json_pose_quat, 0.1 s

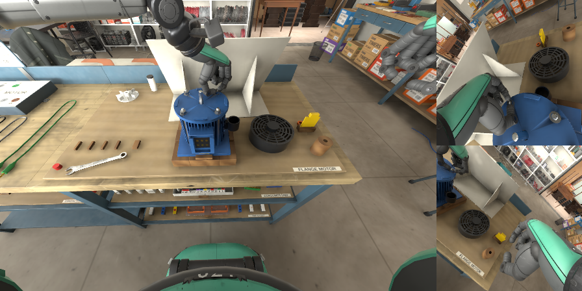R 381 -332 275, 1 0 -100, 98 18 1, 11, tips 17 28 106, 18 65 107, 7 43 74, -10 40 66, -21 39 60. L 523 -13 178, -1 1 -100, -67 74 1, 3, tips 18 -32 106, 19 -57 107, 7 -44 73, -10 -40 65, -21 -39 59. Base. Head -2 43. Camera 144 -4 410, 63 -2 -78, -3 -100 0
{"right": {"position": [0.381, -0.332, 0.275], "rotation": [0.002, 0.639, 0.769, 0.004], "gripper": 0.011, "thumb": [0.017, 0.028, 0.106], "index": [0.018, 0.065, 0.107], "middle": [0.007, 0.043, 0.074], "ring": [-0.010, 0.040, 0.066], "little": [-0.021, 0.039, 0.060]}, "left": {"position": [0.523, -0.013, 0.178], "rotation": [0.002, 0.358, -0.934, -0.006], "gripper": 0.003, "thumb": [0.018, -0.032, 0.106], "index": [0.019, -0.057, 0.107], "middle": [0.007, -0.044, 0.073], "ring": [-0.010, -0.040, 0.065], "little": [-0.021, -0.039, 0.059]}, "base": [0.000, 0.000, 0.000], "head": [-0.034, 0.749]}

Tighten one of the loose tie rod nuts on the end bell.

{"right": {"little": [-0.020, 0.039, 0.059]}, "left": {"position": [0.523, -0.014, 0.179], "rotation": [0.002, 0.170, -0.985, -0.002], "gripper": 0.000, "thumb": [0.020, -0.047, 0.099], "index": [0.021, -0.044, 0.100], "middle": [0.007, -0.044, 0.071], "ring": [-0.010, -0.040, 0.063], "little": [-0.021, -0.039, 0.056]}}
